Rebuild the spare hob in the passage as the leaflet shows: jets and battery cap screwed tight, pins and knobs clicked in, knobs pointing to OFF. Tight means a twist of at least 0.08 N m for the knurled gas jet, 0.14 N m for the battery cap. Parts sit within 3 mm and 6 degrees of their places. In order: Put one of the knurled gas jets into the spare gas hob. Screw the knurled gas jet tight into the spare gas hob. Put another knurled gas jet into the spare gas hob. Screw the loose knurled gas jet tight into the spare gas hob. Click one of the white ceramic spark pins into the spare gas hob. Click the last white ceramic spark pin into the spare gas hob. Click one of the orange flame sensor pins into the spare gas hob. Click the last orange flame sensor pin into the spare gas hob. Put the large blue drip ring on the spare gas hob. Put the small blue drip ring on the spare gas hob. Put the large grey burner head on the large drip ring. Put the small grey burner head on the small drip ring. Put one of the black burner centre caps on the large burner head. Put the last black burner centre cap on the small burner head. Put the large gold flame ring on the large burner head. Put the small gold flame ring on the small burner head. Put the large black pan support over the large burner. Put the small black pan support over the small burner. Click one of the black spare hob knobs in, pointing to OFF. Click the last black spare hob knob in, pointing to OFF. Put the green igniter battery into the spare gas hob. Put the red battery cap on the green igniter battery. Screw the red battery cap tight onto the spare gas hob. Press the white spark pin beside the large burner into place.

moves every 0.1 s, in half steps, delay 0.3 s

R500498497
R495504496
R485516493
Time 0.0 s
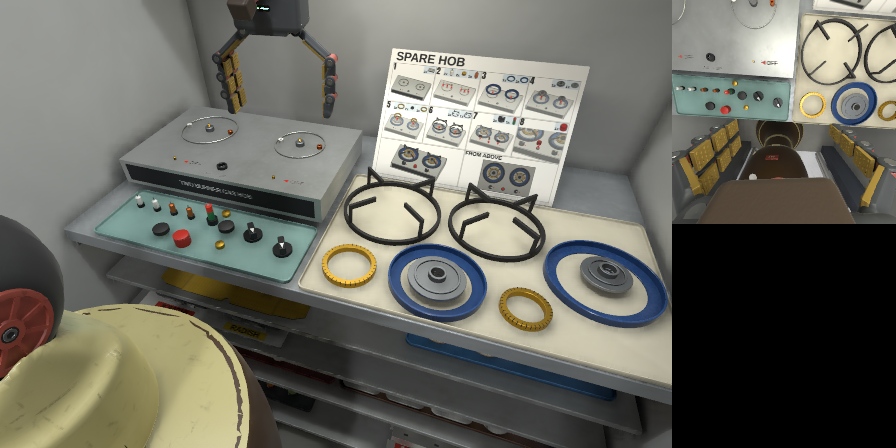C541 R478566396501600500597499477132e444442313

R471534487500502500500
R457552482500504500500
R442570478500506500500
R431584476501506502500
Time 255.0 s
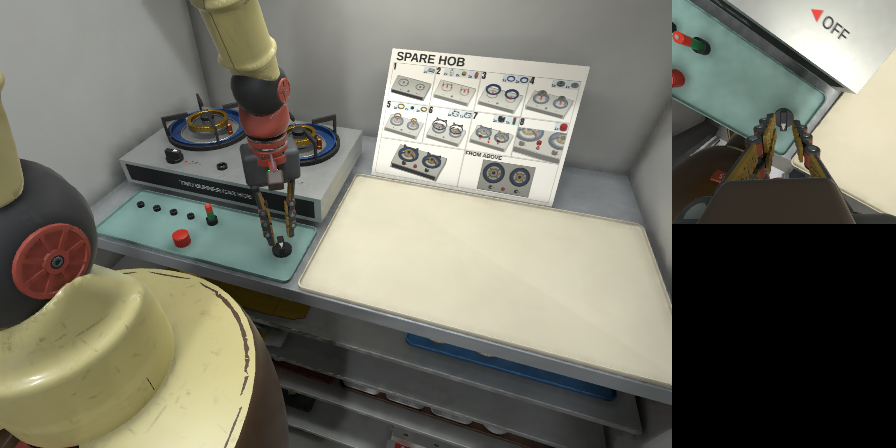C541 R471626395500600500597500524026e454463353

R500512497
hold
hold
hold
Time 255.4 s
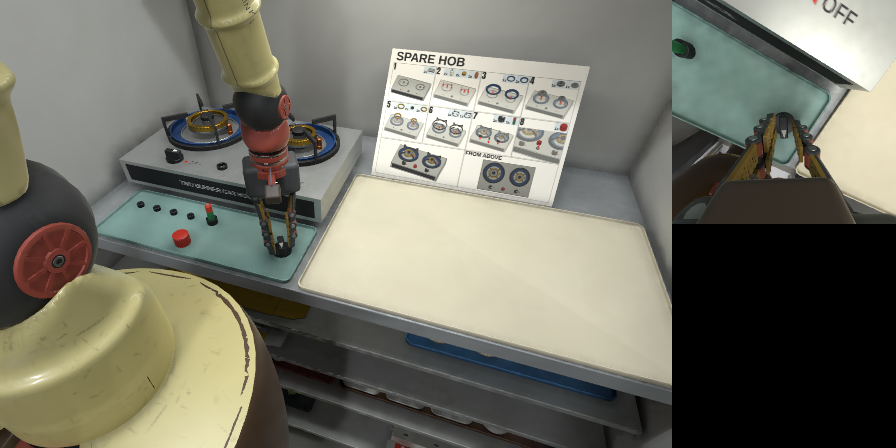C541 R471631395500600500598500520026e455466356

hold
hold
hold
R500490497
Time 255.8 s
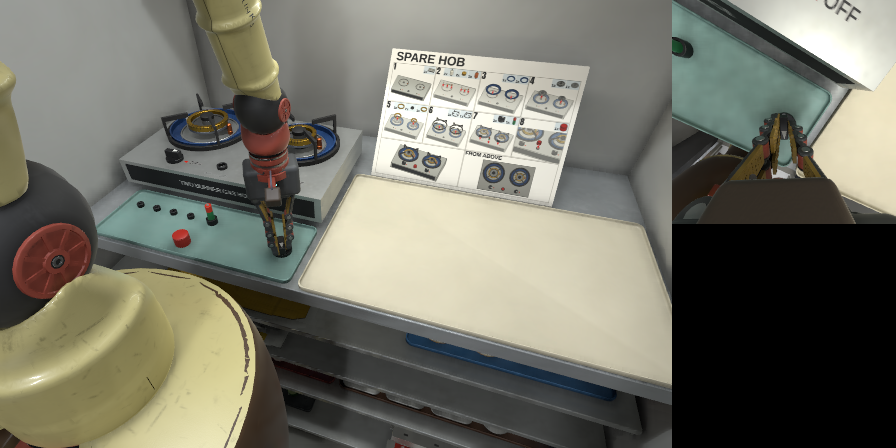C541 R471632395500600500598500520013e455467356

R500482497
R500478497
R500480500
R500488500
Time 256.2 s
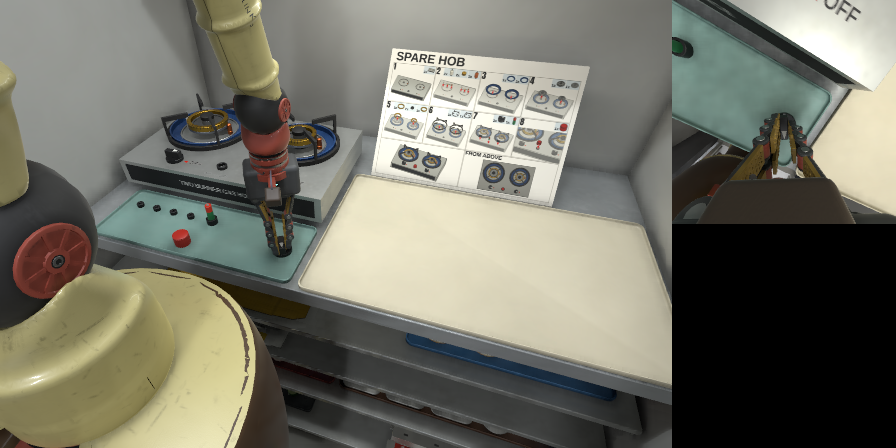C541 R471631395500600500598500520012e455466355

hold
hold
hold
R500484500500498500500
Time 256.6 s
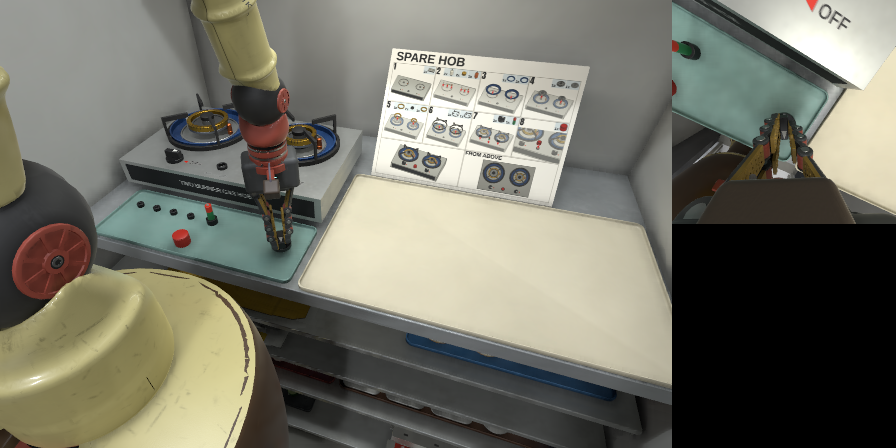C541 R471628395500600500598499520012e454464354

R499470506500494500500
R494456522500482500500
R488448538498470501500
R484436556498456501500
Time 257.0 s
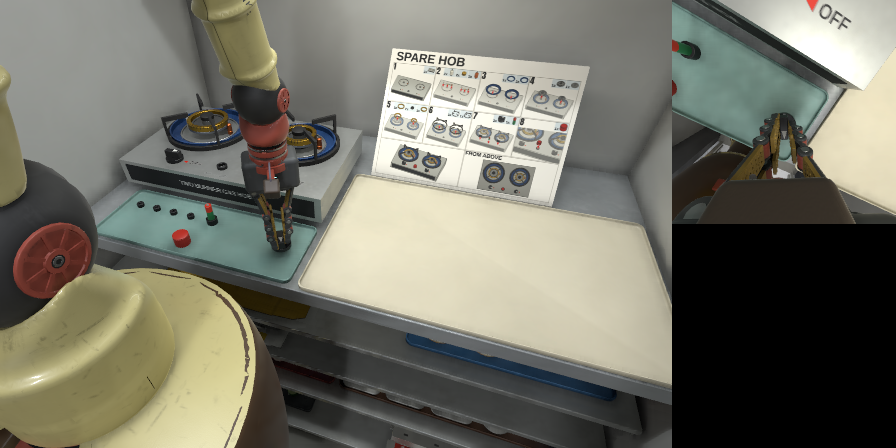C541 R471627396500600501598499521012e453463352

R480432567501448502500
R478442571501444502500
R479458573501444502500
R480474574501442502500
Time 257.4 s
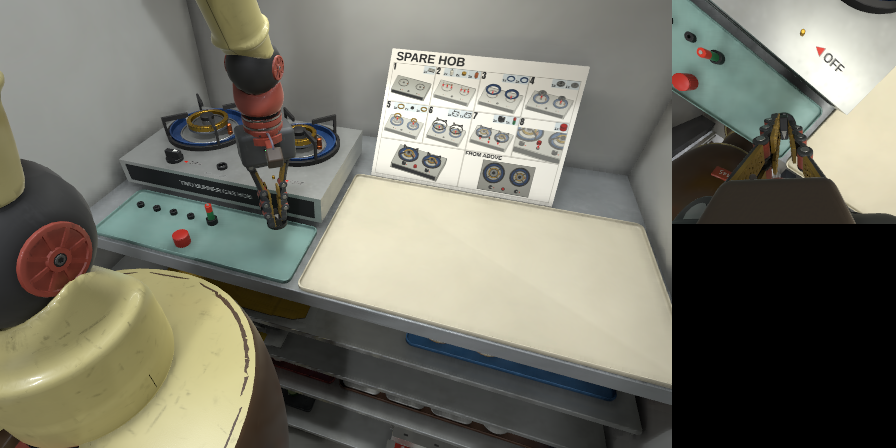C541 R468615405501600500589500545012e449458350

R479484573501444502500
R481490569501446502500
R482496560501452502500
R487498544503464500500
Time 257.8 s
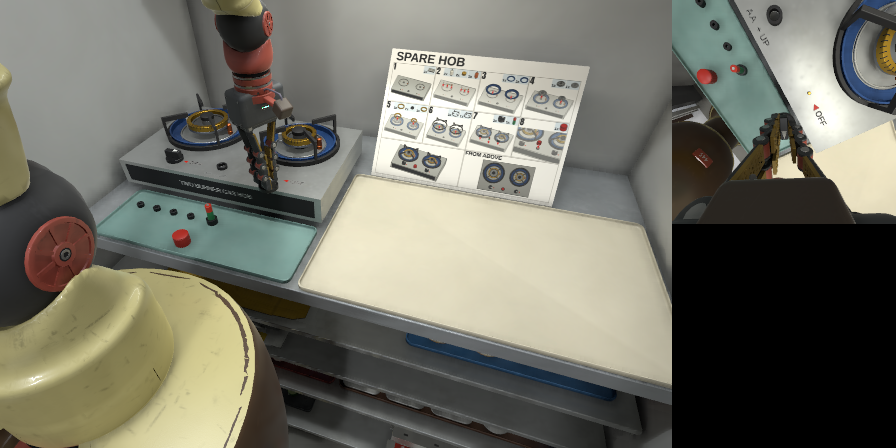C541 R464608419500600500567500574012e447458354

R492496526503476500500
R497496510
R500496500500496500500
hold
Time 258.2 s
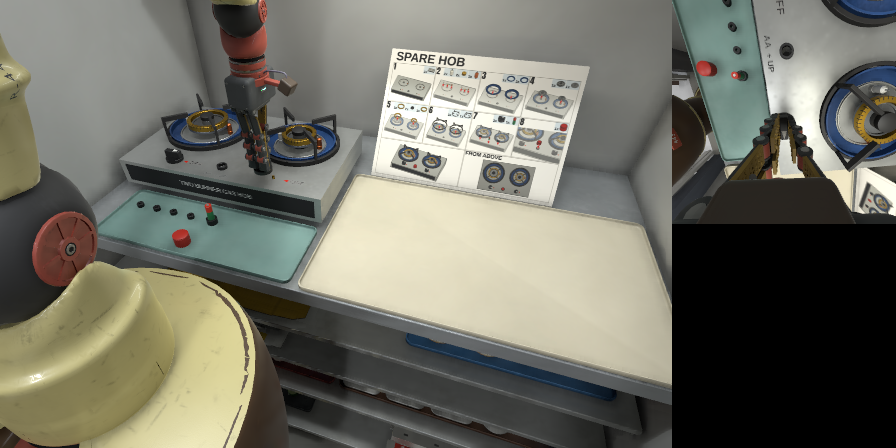C541 R460607432500600499538501592012e446462361

hold
R502498499
hold
hold
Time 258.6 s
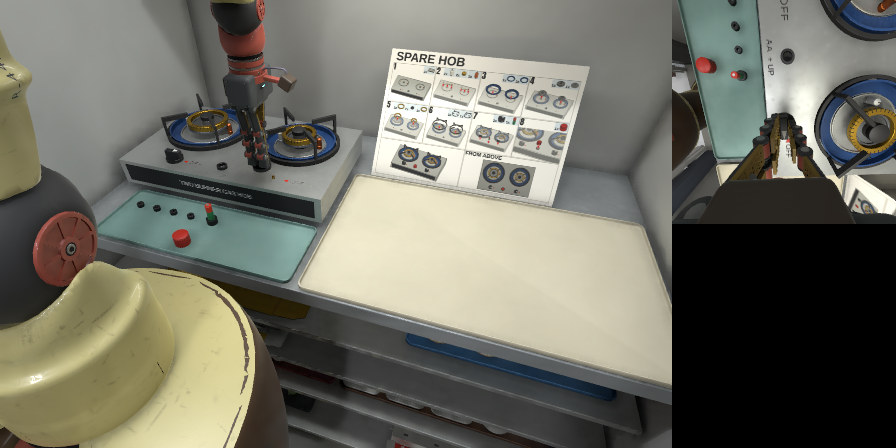C541 R459607434500600500533500594012e446462362

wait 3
R512504496
R522510496
R526514496
R525514497
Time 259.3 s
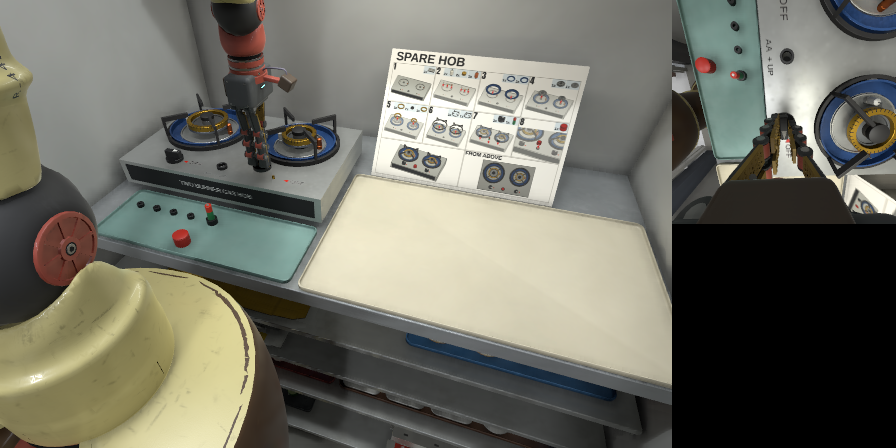C541 R459607434500600500533500594012e446462363

R515512497
R506510498
R500506497
R500504497
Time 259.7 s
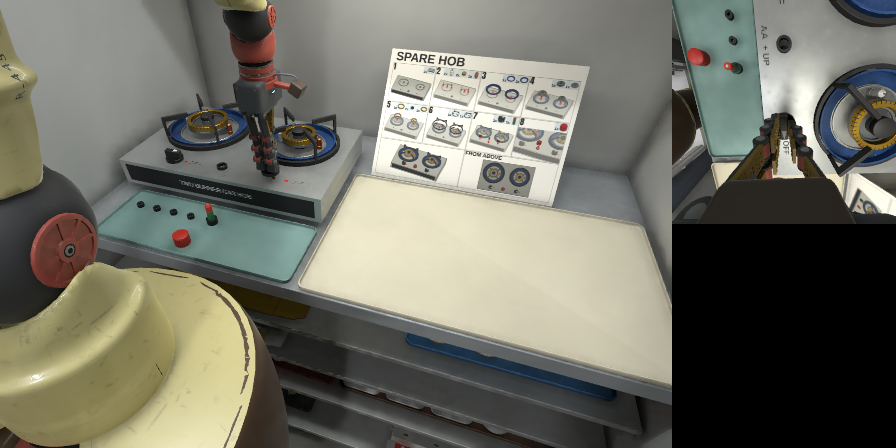C541 R464611433500600500533501594012e449464364

R500504497
R500506497
R500508497
R500508497
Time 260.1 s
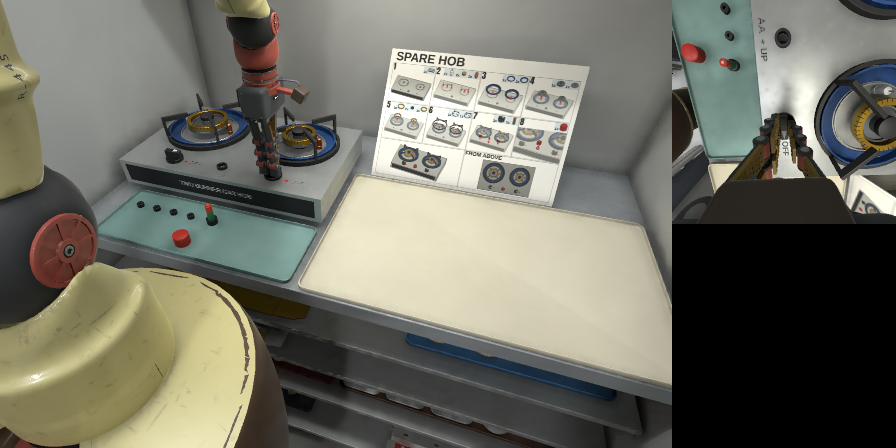C541 R465613433500600500533500594012e449465365

R502512496
R502516496
R502516496500502500500
hold
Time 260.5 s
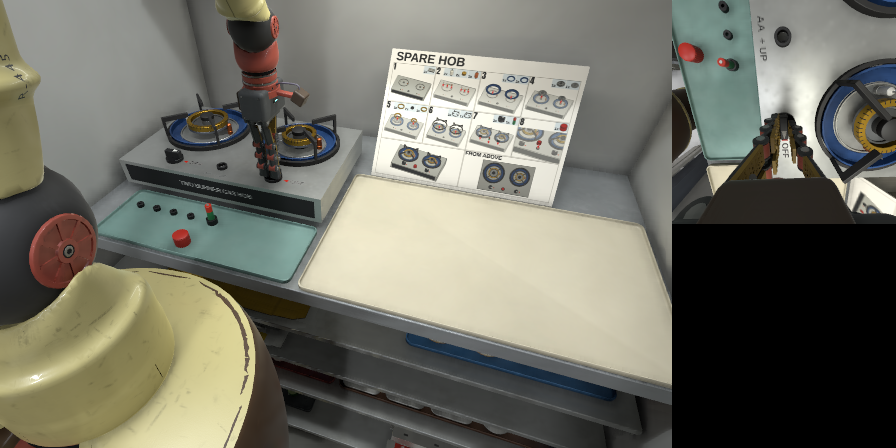C541 R464614433500600500533500594012e449466366

hold
R502504496
R500494497
R500492497
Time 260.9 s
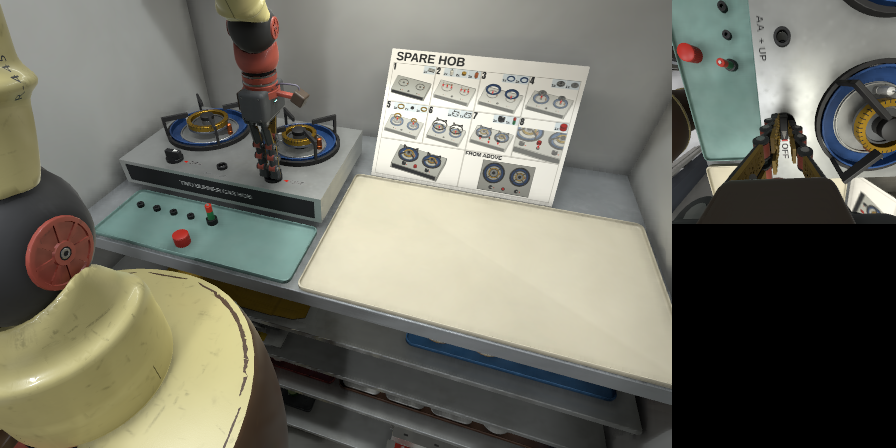C541 R464614433500600500534500594012e449466367

hold
hold
R500494497500500500514
R500496497
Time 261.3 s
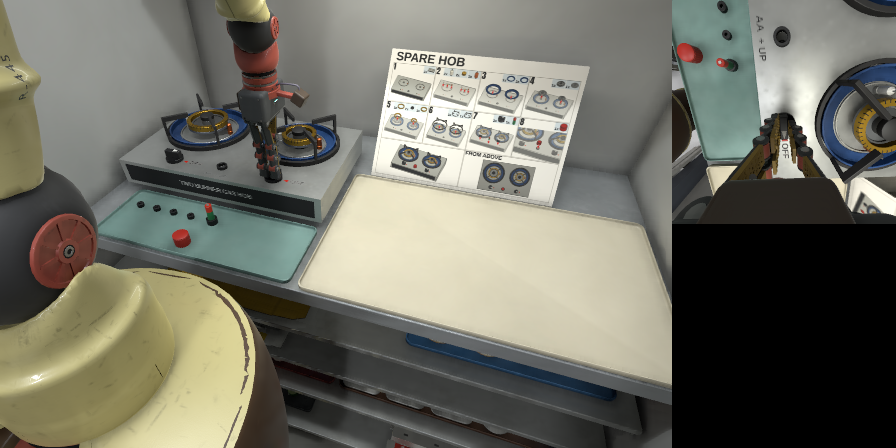C541 R464614433500600500534500594012e449466366

hold
hold
R503498498
hold
hold
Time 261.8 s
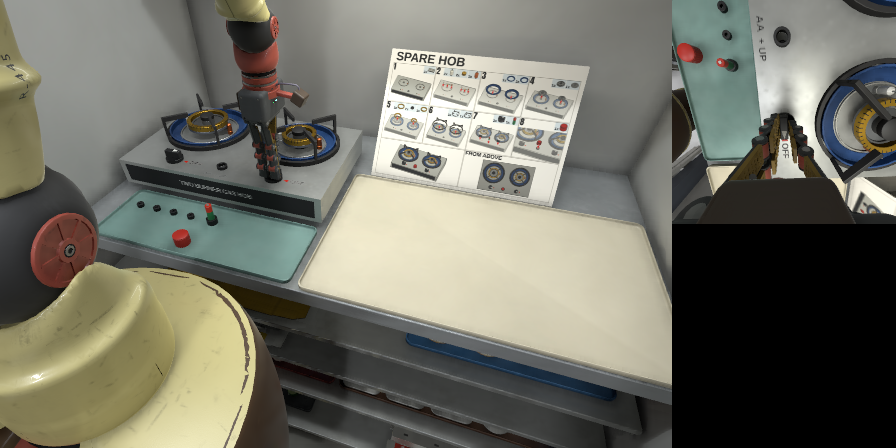C541 R464614433500600500534500594020e449466366

hold
R500482497
R496468495501502502500
R479454488501514502500
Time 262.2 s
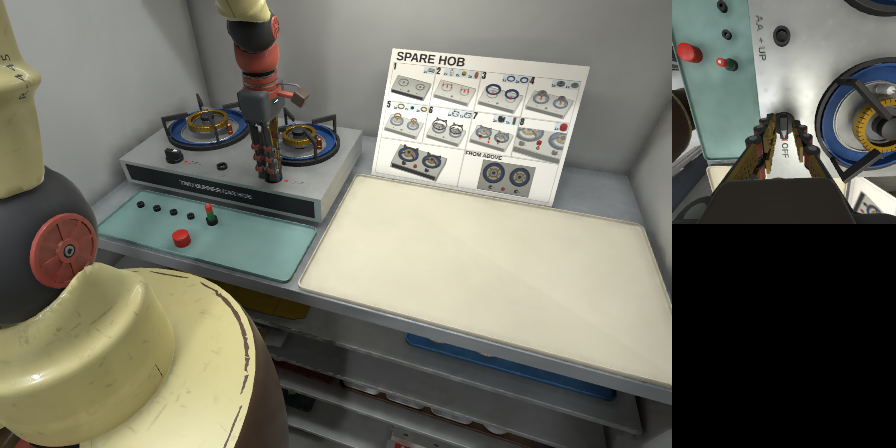C541 R465614433500600500534500594026e449466366

R456456477500528500500
R431472466499546498500
R412496458498558501500
R405522455498562501500
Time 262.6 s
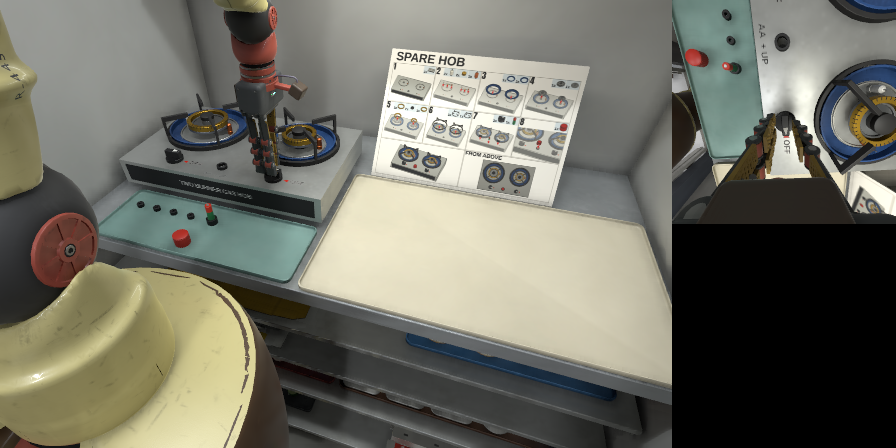C541 R463609433500600500538500593026e447463362

R409538457498560501500
R423548462498552501500
R440546469501542502500
R461536477500528503500
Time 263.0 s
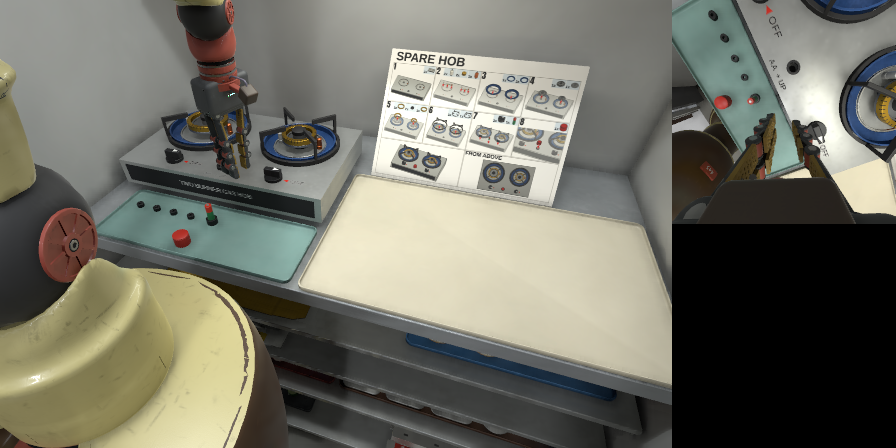C541 R446607425501600501570499572026e439459356

R477524485500518503500
R490510493
hold
hold
